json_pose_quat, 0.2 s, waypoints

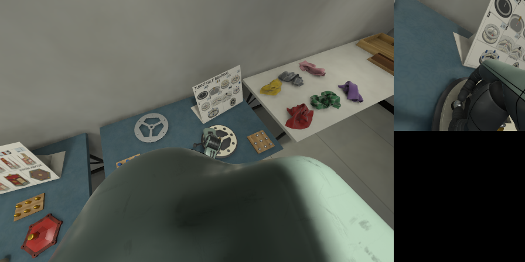R 391 -270 809, -1 0 -100, 87 -49 0, 5, tips 22 37 129, 24 69 131, 8 53 76, -14 51 67. Base. Camera 87 -30 1678, 41 -22 -89, -47 -88 0
{"arm": {"position": [0.391, -0.270, 0.809], "rotation": [0.000, -0.863, -0.505, 0.004], "gripper": 0.005, "thumb": [0.022, 0.037, 0.129], "index": [0.024, 0.069, 0.131], "middle": [0.008, 0.053, 0.076], "ring": [-0.014, 0.051, 0.067]}, "base": [0.000, 0.000, 0.000]}

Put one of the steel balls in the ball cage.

{"arm": {"position": [0.391, -0.270, 0.805], "rotation": [-0.001, -0.863, -0.505, 0.002], "gripper": 0.000, "thumb": [0.022, 0.043, 0.127], "index": [0.025, 0.064, 0.128], "middle": [0.008, 0.053, 0.077]}}
